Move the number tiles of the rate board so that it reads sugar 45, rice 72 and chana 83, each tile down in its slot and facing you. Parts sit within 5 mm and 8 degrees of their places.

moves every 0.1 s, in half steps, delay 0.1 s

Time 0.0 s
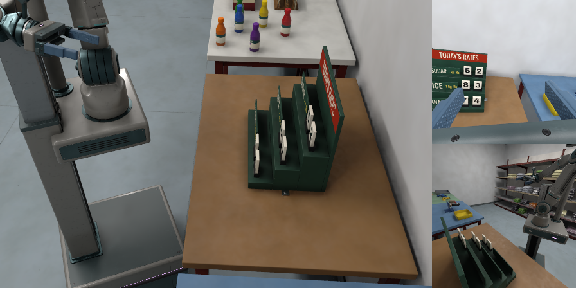C543 R424632481597516480484478404110e396592570

hold
B495500500
B484500500
B473500500
B471500500
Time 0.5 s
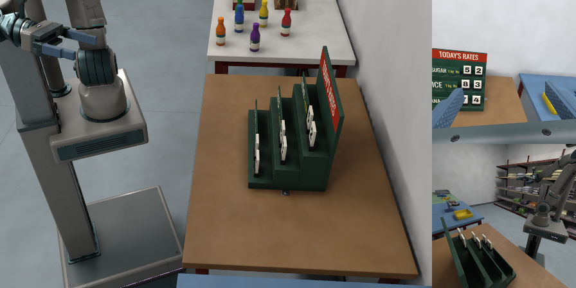C543 R421632480597516480484478404110e394592569

B481500500
hold
hold
hold
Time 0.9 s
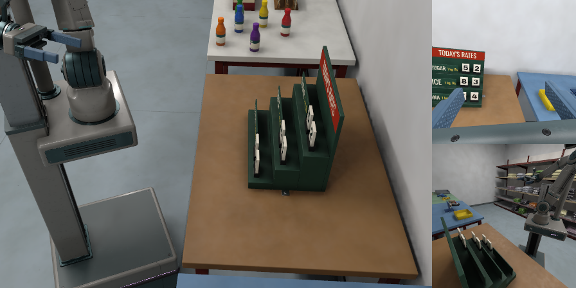C543 R414632478597516480484478404110e386592566

hold
hold
hold
R515506495
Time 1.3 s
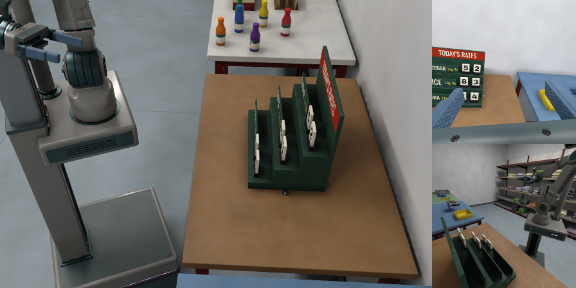C543 R415632478597516480484478404110e387592566

R530512488501500503493
R557520480504500506500
R573526473505500509493
R589534471505498509500
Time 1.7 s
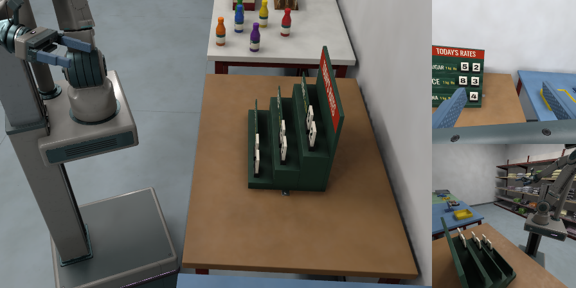C543 R423635475596518481485479404096e387592566

R599540468505498509493
R602544469505498509500
R603546472507500509493
R602546476507500509500
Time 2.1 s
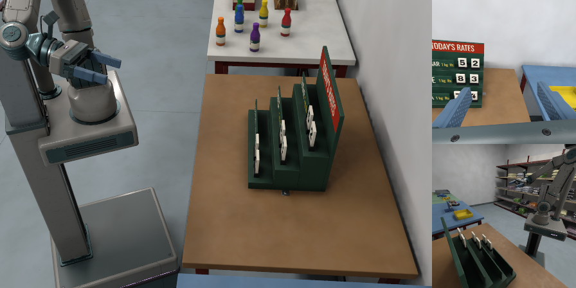C543 R442643470595525483487482403082e387590560

R601548478505500509492
R600552481505500509500
R600556486507500509493
R601558490507500509500
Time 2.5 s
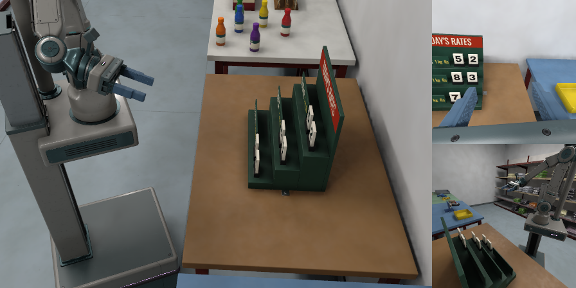C543 R462653466593532485489485402067e391588549

R599560494505500509493
R595564499505498510500
R593568504505498510500
R591570510505500509500
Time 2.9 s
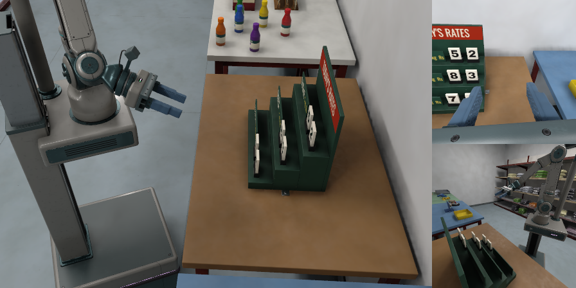C543 R481665466591539487491488401060e398586536

R588574515507500509500
R584578522507500509500
R578582526505500509500
R571582532505500509500e561520442
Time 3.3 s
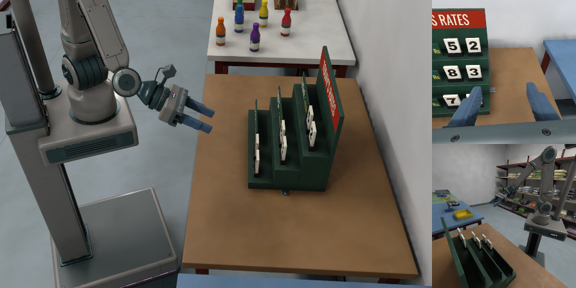C543 R498681469588546489492492401060e409588524

R568584535505498509500
R562586539507498509500
R559590542506498511500
R554590547505500510500
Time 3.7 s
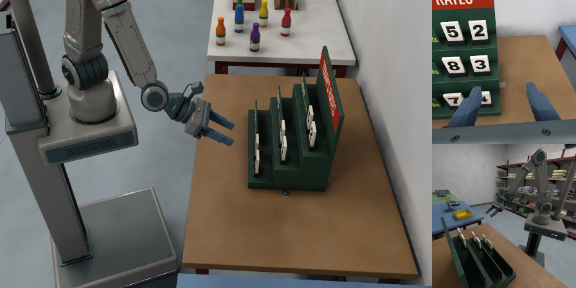C543 R511698477585552492494496400060e423593513

R550590548505500509500
R541582544505500509500
R531566536504498506500
R518544524503500503500
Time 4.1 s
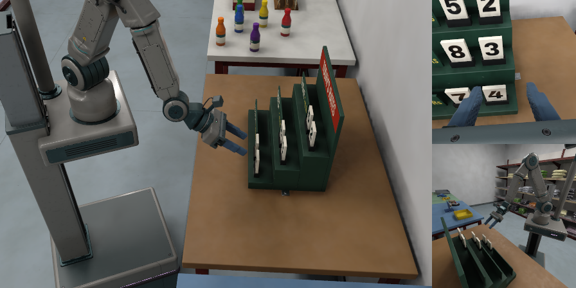C543 R521715486582557495494499400060e439601507

R512528513501500503500
R506512507
hold
hold
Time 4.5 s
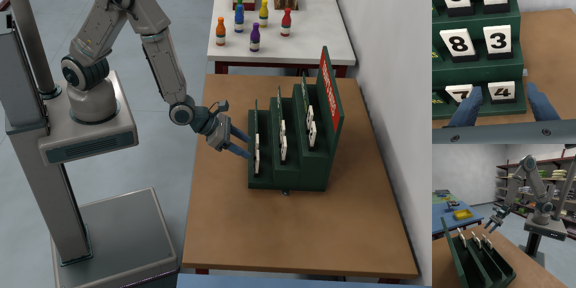C543 R523720489581559495495500400060e445604506

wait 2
R508512501502500501500
R516526502
R526540504502500501500
R531544504502500501500
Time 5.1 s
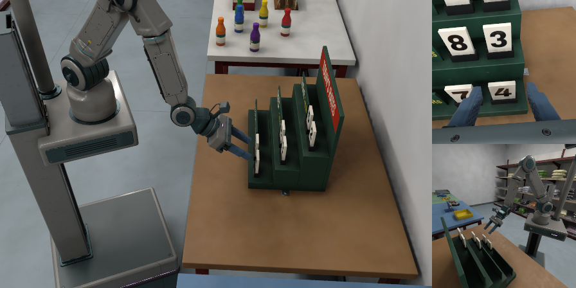C543 R524722489581559496495500400060e448606505

R533546502
R532546500e540540481
R528538500
R520528499
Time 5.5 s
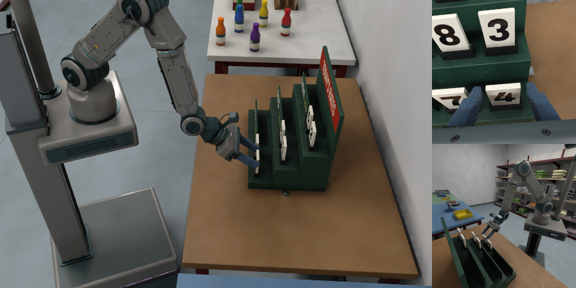C543 R531732490580559497495501400060e456614503

R511514500
hold
hold
hold
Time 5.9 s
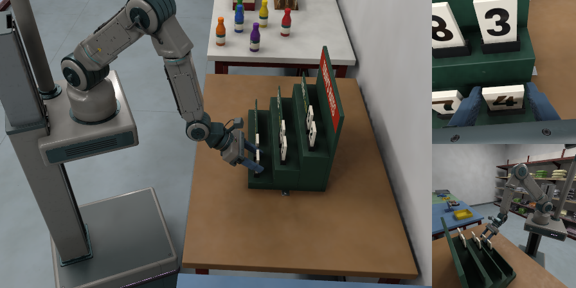C543 R533735490580559496495501400060e460617501

hold
R500500500500500500479
hold
hold
hold
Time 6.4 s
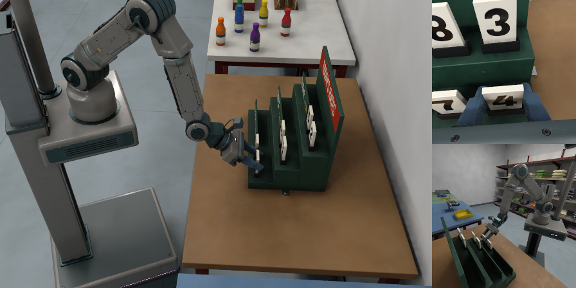C543 R533735490580559496495501400045e460617501

R500494500
R500484500
R500470500
R500456500
R500456489
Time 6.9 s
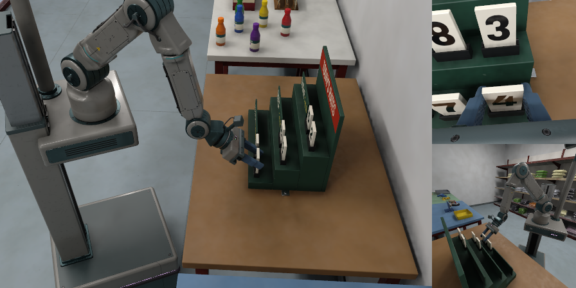C543 R533732490580559496495501400046e458615502

R502466468
R502486447
R501502432
R498522428
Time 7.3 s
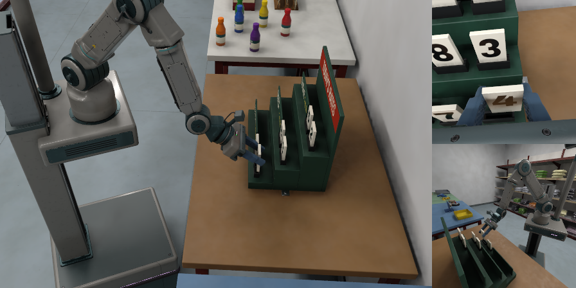C543 R534726484581559496495501400046e452611501

R500536429e503538443
R502548436
R500552444
R500548461
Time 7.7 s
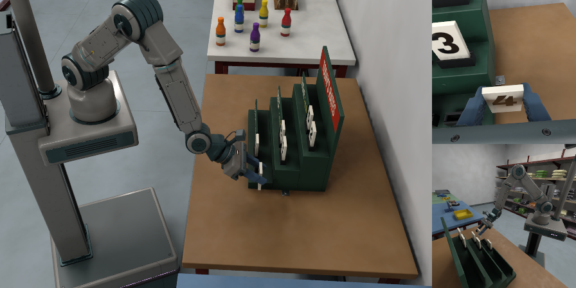C543 R534732470580559496495501400046e453618491

R499534476
R500518489
hold
R500502500
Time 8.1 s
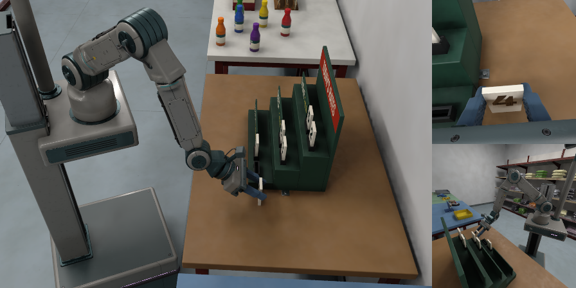C543 R534739464581559496495501400046e455625485

hold
hold
R500504500
R500510500
R500514500
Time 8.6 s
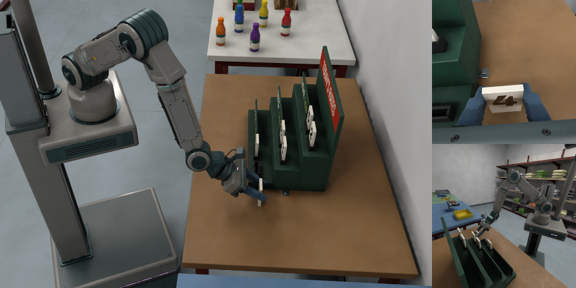C543 R534740464581559496495501400046e456625485

R500514500
R499512502
R499512502
hold
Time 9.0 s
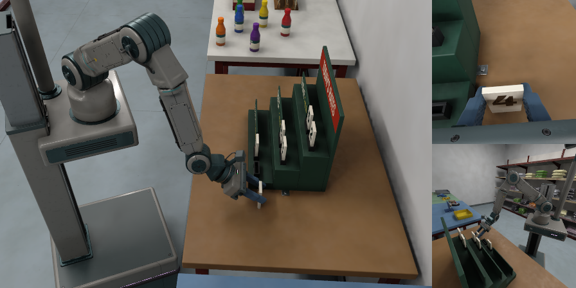C543 R534743464581559496494501400046e457627485

hold
R500508500499500502514
hold
R502502501
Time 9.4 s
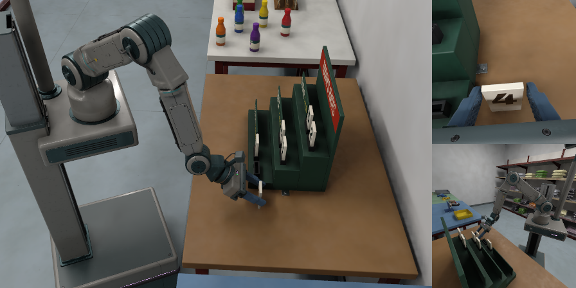C543 R534744464581559496494501400060e457628484

hold
R500496500
R494490500
R485478500
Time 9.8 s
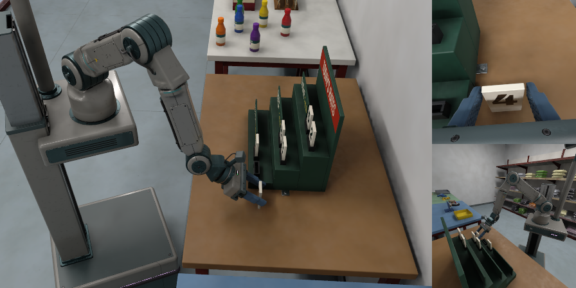C543 R534744464581559496494501400060e458628485

R473464502
R468454505
R477444515
R493436528
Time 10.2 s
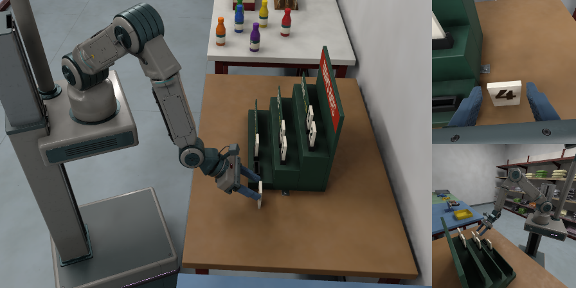C543 R529736465581559496494501400060e453622486

R513432544
R526432553e477454547
R541436559
R547440560
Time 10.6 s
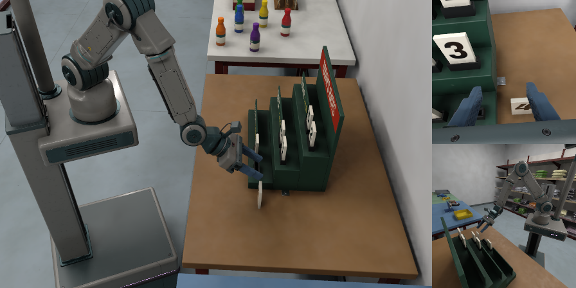C543 R532723474581559496494501400060e448612495

R554448560
R553458555
R553478547
R551496533
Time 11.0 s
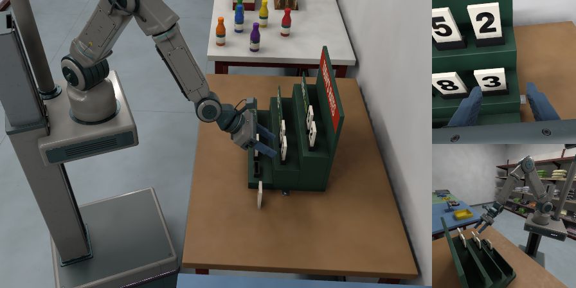C543 R542713485580559496495501400060e447606504

R545520518
R539536505
R529538498
R520530497
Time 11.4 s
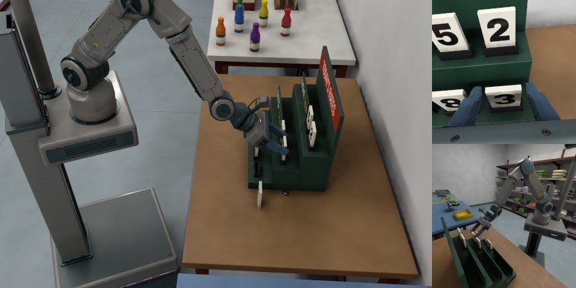C543 R551718489580559496495501400060e454610507

R510514497
hold
hold
hold
R501500503500500500492
